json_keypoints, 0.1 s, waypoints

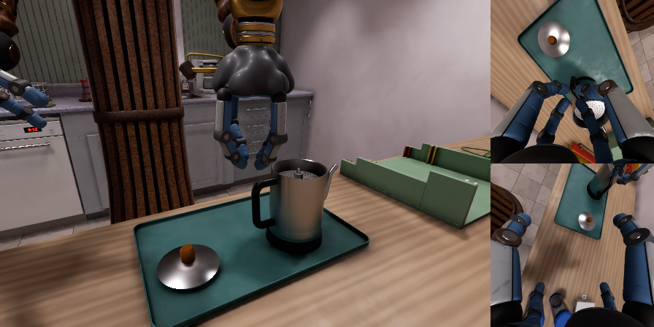R 659 -190 250, 8 62 -78, 96 -25 -10, 195, tips 0 -110 179, 109 0 179, 0 109 179, -109 0 179. L 741 206 208, 0 -1 -100, -95 -33 1, 26, tips 0 23 178, 23 0 179, 0 -22 179, -23 0 178. Camera 1147 48 363, -88 31 -36, 33 94 0
{"right": {"points": [649.5, -264.0, 343.6, 555.5, -163.0, 260.2, 763.0, -216.9, 239.2], "thumb": [0.0, -109.6, 178.9], "index": [109.4, 0.0, 179.0], "middle": [0.0, 109.4, 179.0], "ring": [-109.4, 0.0, 179.0]}, "left": {"points": [741.6, 207.4, 328.3, 719.6, 198.7, 208.5, 762.7, 213.5, 208.2], "thumb": [0.0, 22.9, 178.3], "index": [22.6, 0.3, 178.7], "middle": [0.2, -22.2, 179.0], "ring": [-22.6, 0.3, 178.5]}}

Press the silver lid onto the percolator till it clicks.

{"right": {"points": [648.8, -263.8, 344.0, 554.9, -162.8, 260.5, 762.4, -216.6, 239.8]}, "left": {"points": [747.7, 138.0, 298.4, 725.6, 127.5, 178.7, 769.2, 142.4, 178.2], "thumb": [0.0, 23.0, 178.3], "index": [22.8, 0.3, 178.7], "middle": [0.2, -23.2, 179.0], "ring": [-22.8, 0.3, 178.5]}}
